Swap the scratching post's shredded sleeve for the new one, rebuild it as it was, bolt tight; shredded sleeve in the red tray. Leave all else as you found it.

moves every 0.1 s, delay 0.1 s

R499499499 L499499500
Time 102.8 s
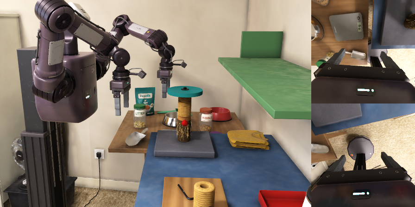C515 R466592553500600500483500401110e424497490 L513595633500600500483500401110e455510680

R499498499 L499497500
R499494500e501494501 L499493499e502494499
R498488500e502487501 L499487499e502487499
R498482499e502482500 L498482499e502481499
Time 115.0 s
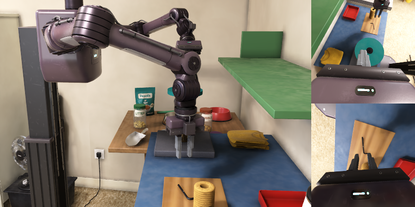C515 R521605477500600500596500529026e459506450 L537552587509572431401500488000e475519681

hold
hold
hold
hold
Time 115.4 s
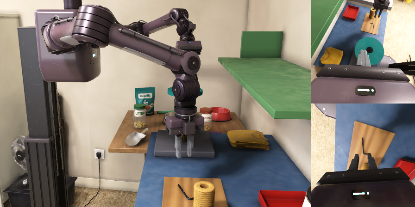C515 R523607475499600501596501529026e460506451 L540553586508572431401500488000e477519680

hold
R497499502500500500496
R499508500 L499500501
R501518499
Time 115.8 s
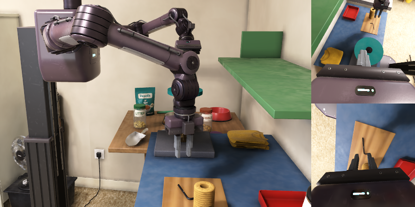C515 R522608476499600501596501529026e460507451 L538552586509572431401500488000e476519681

R501530498
R499538497499500499500e508522503
R498542497
R498541497
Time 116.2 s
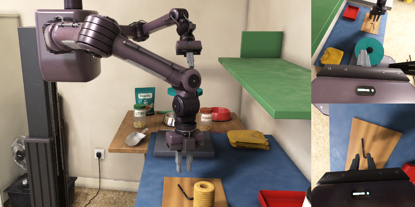C515 R522624474499600500596501529022e463515452 L539553586508572431401500488000e476518681

R499536498
R499529499
R499520500
R499511500
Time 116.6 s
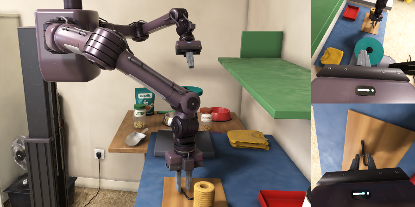C515 R522637474499600500596501529022e466520454 L539553586509572431401500488000e476518681

R499504500
hold
hold
R498501500500500500478
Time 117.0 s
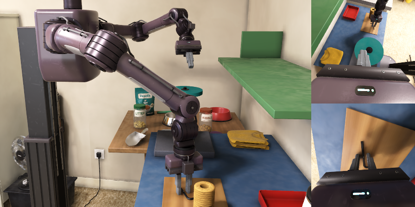C515 R523638474500600500596500529022e467522455 L539552586509572431401500488000e476518681

hold
hold
hold
hold
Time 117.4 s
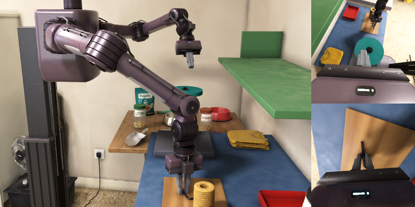C515 R522638474500600500596500529006e467522455 L539553586509572431401500488000e476519681

hold
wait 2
R498490501
R498477502500501499500
R500465505501506497500
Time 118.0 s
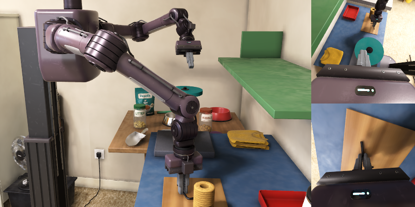C515 R522637474500600500596500529006e466521455 L539553586509572431401500488000e476519681

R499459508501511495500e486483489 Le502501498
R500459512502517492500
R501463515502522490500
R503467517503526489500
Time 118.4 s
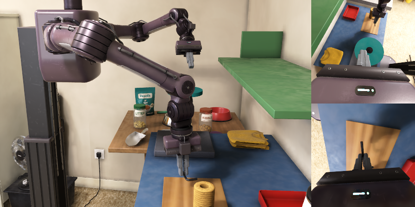C515 R523621477508600501599492513006e458515449 L539553586509572431401500488000e476519681

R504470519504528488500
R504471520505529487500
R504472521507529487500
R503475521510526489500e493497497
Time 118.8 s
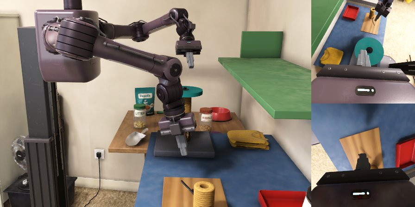C515 R524607485527596499592474472000e450513444 L539552586508572431401500488000e476519681

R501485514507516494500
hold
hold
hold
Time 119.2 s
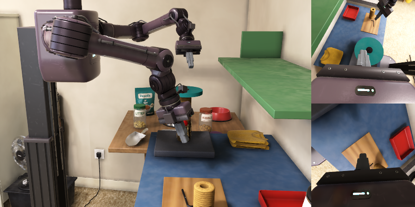C515 R525600491536593500579469447000e447513443 L539552586509572431401500488000e476519681

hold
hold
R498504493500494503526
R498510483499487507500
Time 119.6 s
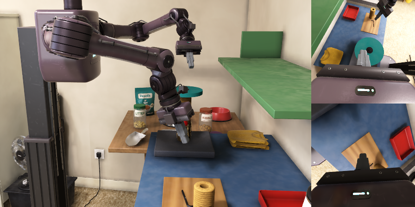C515 R525601490535594501580470448000e447513443 L539552586508572431401500488000e476519681

R497517471498479511500
R496522463497473514500
R496524459495470515500
R496522460493470515500
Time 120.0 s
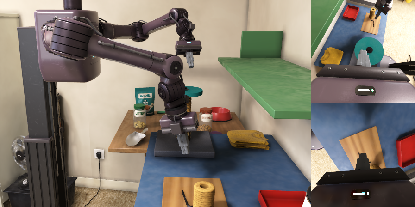C515 R525609477517598506597485480013e451513445 L539552586509572431401500488000e476519680

R496517468494476511500e527496515
R497511478495483507500e520497511
R498504488497491503500
hold
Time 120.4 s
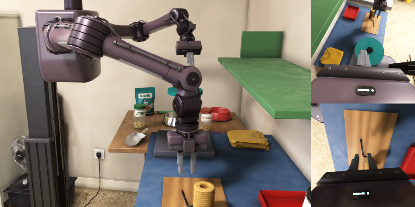C515 R524616464501600501599499512026e458513449 L539552586509572431401500488000e476518681

R498499500499500500500
R499499501
hold
hold
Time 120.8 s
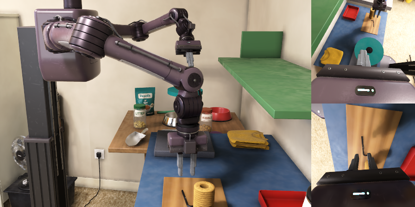C515 R524616464500600500599500513026e459513449 L539552586509572431401500488000e476518681

hold
R498507501500500500496
R498518501
R498530501500501500500
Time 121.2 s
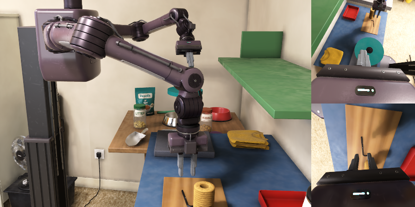C515 R524619464500600500599500513026e460514450 L539552586509572431401500488000e476518681

R499537501
R499536501
R499529501
R499519501
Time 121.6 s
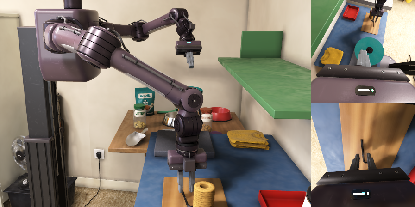C515 R524634464500600500599500512022e464522453 L539553586509572431401500488000e476518681

R498511500
R498505500
R498502500500501500478
hold
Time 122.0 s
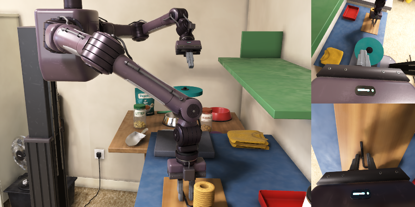C515 R524638464500600500599500512022e465523454 L539552586509572431401500488000e476518681

R499502500500500500500
hold
hold
R499502500
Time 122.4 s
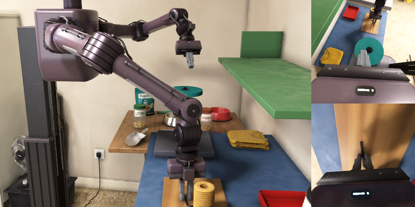C515 R523638464500600500599500512006e465523454 L539552586509572431401500488000e476518681

hold
hold
hold
R499491500
R499480501500501499500
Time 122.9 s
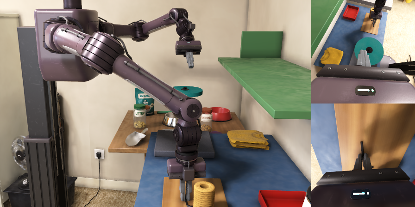C515 R523638464500600500599500512006e464523453 L539553586509572431401500488000e476518681

R500466504500505497500e490483491
R499458509501510496500e487481489
R500458514502516493500
R502463517502521490500
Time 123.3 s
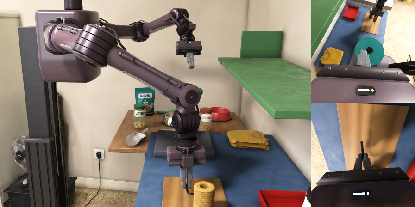C515 R524626466504600500600496504006e459517449 L539553586508572431401500488000e476519681

R502467519502524488500
R504469522504527487500
R503471524505528487500
R503472525507528487500
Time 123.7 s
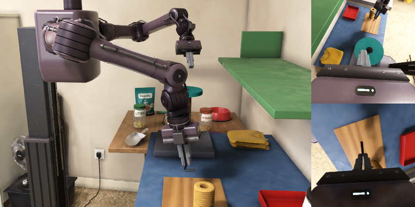C515 R525611474522598500593480468006e448514444 L539552586509572431401500488000e476519681

R503473526510527488500
R503474528512526488500
R502474530515524489500e493497498
R502475531517523489500
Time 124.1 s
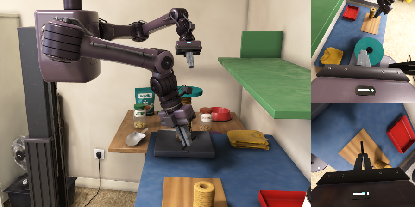C515 R527599485540592500567472431006e442515441 L539552586508572431401500488000e476519680

R503476532520521489500
R503477533522520489500
R503477534524519489500
R503477535525518489500
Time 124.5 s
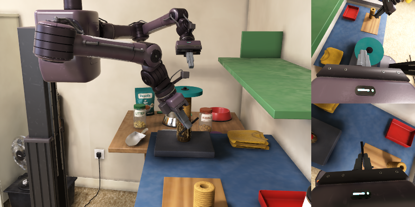C515 R528588499555583510536487408006e438515440 L539553586508572431401500488000e476519680

R503476535526517489500
R502476534526517488500
R502477534525517488500
R502478533525516489500
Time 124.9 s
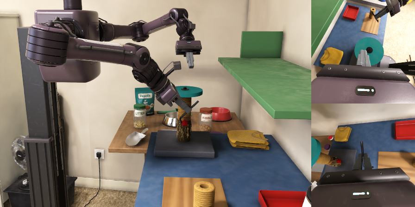C515 R530578514572565522511521403006e434517439 L539552586508572431401500488000e476519680

R502479532526514491500e513504504
R502481531526513492500
R502483530526512493500
R500486529526510494500
